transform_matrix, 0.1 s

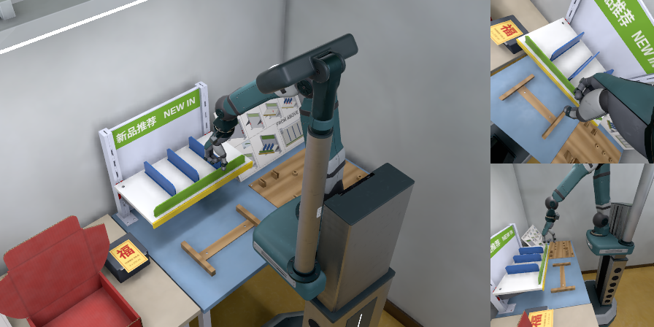R 404 99 306, -42 -7 -90, 89 17 -43, 2, tips 17 45 122, 23 61 90, 5 63 95. Base. Camera -626 809 1466, 58 -45 -68, -62 -79 0
matrix: -0.185 0.887 -0.423 0.404 0.983 0.171 -0.070 0.099 0.010 -0.428 -0.904 0.306; gripper: 0.002; thumb: 0.017 0.045 0.122; index: 0.023 0.061 0.090; middle: 0.005 0.063 0.095
base: 0.000 0.000 0.000

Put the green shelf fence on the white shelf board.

done
